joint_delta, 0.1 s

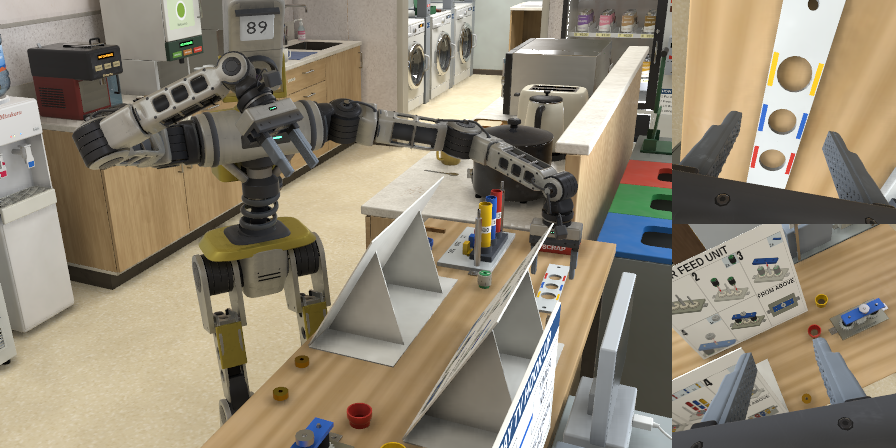R joints 109 35 -73 100 -99 81 42, 516 -68 428, 62 31 -72, 44 -90 0, 53. L joints 66 65 -74 52 -94 79 -61, 450 572 50, 0 0 -100, -73 -68 0, 75. Torso joints 467. Base. Camera 1678 -483 804, -86 36 -37, 40 92 -4

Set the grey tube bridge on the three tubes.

R500501500501500500500500 L474488499475508470484500 B500500500
